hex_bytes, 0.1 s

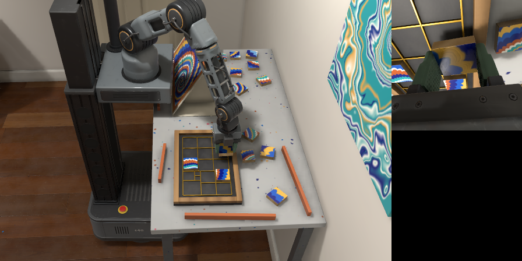R 123 1128 1020, 0 100 0, 100 0 9, 50. Base. Camera 2007, 1 71 70, 100 -1 0

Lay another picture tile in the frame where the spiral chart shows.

81D7D18147F77FE836869800800800
